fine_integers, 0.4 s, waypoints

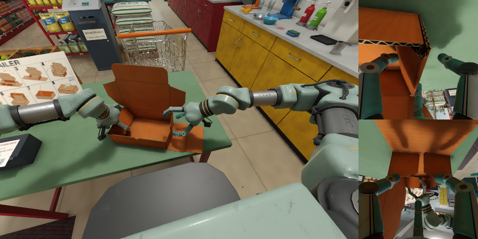R 447 -83 105, 32 70 -63, -71 62 33, 81, tips 0 -51 147, 41 24 147, -40 23 147. L 559 165 44, 40 -8 -91, -18 97 -16, 92, tips 0 54 146, 47 -27 147, -47 -27 147. Base. Camera 100 -20 547, 62 -16 -77, -25 -97 0
44733,-8292,10457,-8209,22561,8099,8075,0,-5124,14672,4112,2374,14672,-4019,2319,14682,55900,16526,4427,-2948,27153,-1714,9164,0,5399,14640,4656,-2673,14663,-4660,-2686,14675,0,0,0

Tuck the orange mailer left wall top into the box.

41551,-2272,14978,-7488,24995,3487,7356,0,-4508,14659,3885,2203,14673,-3851,2205,14683,55912,16516,4447,-2915,27142,-1698,9028,0,5419,14639,4505,-2542,14673,-4540,-2739,14659,0,-9,1
